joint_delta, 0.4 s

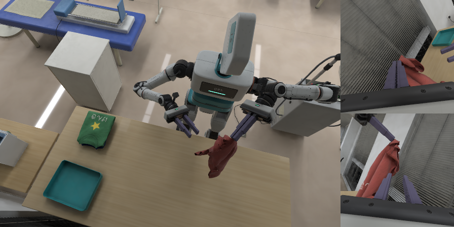R joints 28 51 -17 140 -133 27 10, 462 -84 1227, 66 73 20, 68 -68 26, 35. L joints 151 48 -103 117 -97 49 23, 494 75 1378, 85 -46 -25, -51 -64 -57, 2. Torso joints 347. Base. Camera 827 -117 2100, -44 -10 -89, -27 96 2

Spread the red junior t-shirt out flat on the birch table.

R536456466479480526492500 L500500500501498500502498
